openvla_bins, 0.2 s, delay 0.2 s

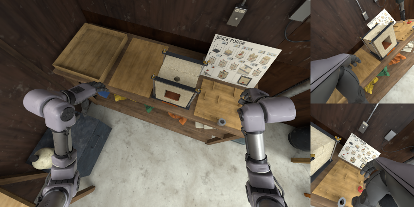R 404 -1 628, 0 37 93, 48 -82 32, 64, tips 15 7 124, 24 86 125, 5 86 125, -11 40 66, -27 37 60. L -271 -8 618, 0 36 93, -50 81 -32, 96, tips 15 25 117, 27 -118 116, 5 -119 117, -17 -119 114, -42 -113 95. Base. Head 0 68. Camera 934, 0 -37 -93

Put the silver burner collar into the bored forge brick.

132 133 139 128 125 120 170 128 128 128 128 128 128 128 128 128 128 128 128 128 128 128 128 128 128 128 128 128 255 128 128 128 128 128 128 128 128 128 128 128 128 128 128 128 128 128 128 128 128
